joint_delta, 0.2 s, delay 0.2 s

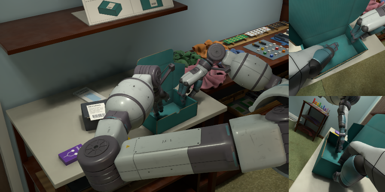R joints 71 28 -32 90 83 -78 -49, 757 -63 844, 3 24 -97, 12 96 24, 0, tips 20 48 151, 25 71 154, 9 56 79. L joints 94 49 -70 108 83 -74 61, 649 93 877, -53 -37 -76, -84 13 52, 34, tips 72 -128 92, 38 -177 120, 6 -187 130. Torso joints 402. Base. Camera -287 881 1732, 70 -48 -52, -57 -82 -2

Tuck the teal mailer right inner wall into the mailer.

R500499499499496502504500t500500500i500500500m500500500 L487495498480516498491501t500500500m500496495 B500500500
